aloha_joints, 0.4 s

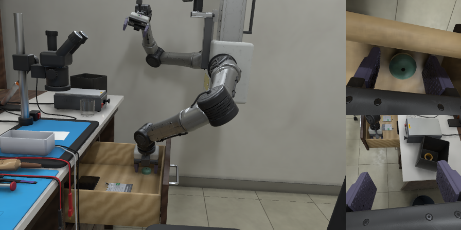R joints 83 31 -35 108 -76 85 -19, 462 -81 556, 13 81 -56, 97 2 25, 94. L joints 47 80 -84 115 -95 49 -59, 342 372 19, 0 -34 -94, -100 0 0, 66. Torso joints 110. Base. Camera 259 1511 565, -1 -96 -27, -100 -1 6
[0.821, 1.388, -1.464, 2.015, -1.656, 0.862, -1.037, 0.70, 1.443, 0.545, -0.605, 1.878, -1.332, 1.487, -0.335, 1.00, 0.110, 0.000, 0.000, 0.000]

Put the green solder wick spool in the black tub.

[0.822, 1.386, -1.464, 2.014, -1.655, 0.865, -1.037, 0.30, 1.443, 0.545, -0.605, 1.878, -1.332, 1.487, -0.335, 1.00, 0.110, 0.000, 0.000, 0.000]
